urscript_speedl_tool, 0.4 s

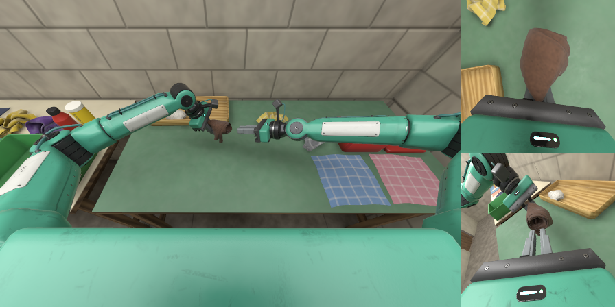R 44 449 437, -88 34 34, 44 27 86, 10. L -81 505 490, 40 91 12, -27 24 -93, 10. Base. Head 0 54. Camera 662, 0 81 58, 100 0 0

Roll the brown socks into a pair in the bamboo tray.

speedl(in_tool([0.000, 0.000, 0.000, 0.00, 0.00, 0.00]), a=5) # right
rq_move(232) # right
speedl(in_tool([-0.006, -0.007, 0.000, 0.02, -0.02, 0.00]), a=5) # left
rq_move(242) # left
set_base([0.000, 0.000, 0.000])
set_head([0.00, 0.00])
